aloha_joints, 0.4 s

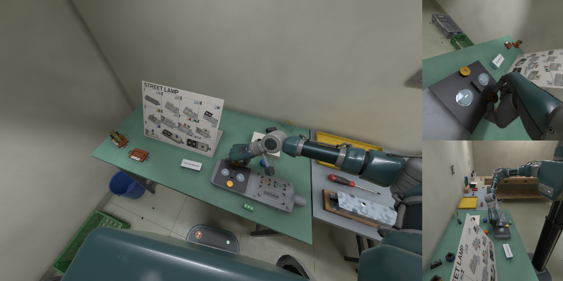R joints 75 48 -106 107 99 -37 -50, 425 -42 911, 5 2 -100, -10 99 1, 10, tips 18 29 107, 18 63 108, 7 45 63, -10 43 56, -22 42 51. Torso joints 800. Base. Camera 124 11 1510, 56 12 -82, 20 -98 0
[1.309, 0.830, -1.844, 1.867, 1.733, -0.643, -0.874, 0.11, 0.018, 0.029, 0.107, 0.018, 0.063, 0.108, 0.007, 0.045, 0.063, -0.010, 0.043, 0.056, -0.022, 0.042, 0.051, 0.800, 0.000, 0.000, 0.000]

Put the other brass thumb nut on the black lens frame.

[1.297, 0.825, -1.845, 1.856, 1.729, -0.636, -0.883, 0.00, 0.018, 0.037, 0.102, 0.020, 0.052, 0.103, 0.007, 0.045, 0.062, -0.011, 0.044, 0.055, -0.021, 0.041, 0.051, 0.800, 0.000, 0.000, 0.000]
